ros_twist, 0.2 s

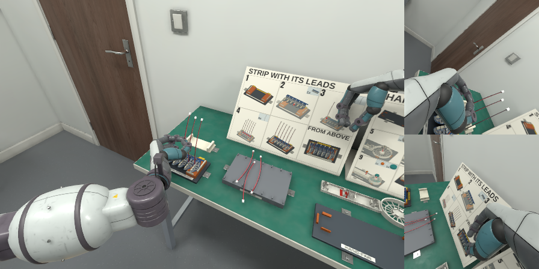R 764 -380 197, -24 20 -95, 94 31 -17, 15, tips 21 40 153, 30 75 154, 6 75 154. L 733 113 113, 79 -60 -14, -59 -80 10, 0, tips 24 -50 133, 28 -65 135, 9 -55 79. Base. Camera 243 8 526, 79 8 -61, 10 -100 0

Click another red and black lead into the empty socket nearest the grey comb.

right_twist: {linear: {x: 0.000, y: 0.000, z: 0.000}, angular: {x: 0.00, y: 0.00, z: 0.00}}
right_gripper: {position: 0.014}
right_thumb: {thumb_x: 0.000, thumb_y: 0.000, thumb_z: 0.000}
right_index: {index_x: 0.000, index_y: 0.000, index_z: 0.000}
right_middle: {middle_x: 0.000, middle_y: 0.000, middle_z: 0.000}
left_twist: {linear: {x: -0.003, y: 0.001, z: -0.015}, angular: {x: -0.06, y: -0.02, z: 0.14}}
left_gripper: {position: 0.000}
left_thumb: {thumb_x: 0.000, thumb_y: 0.000, thumb_z: 0.000}
left_index: {index_x: 0.000, index_y: 0.000, index_z: 0.000}
left_middle: {middle_x: 0.000, middle_y: 0.000, middle_z: 0.000}
cmd_vel: {linear: {x: 0.000, y: 0.000}, angular: {z: 0.00}}
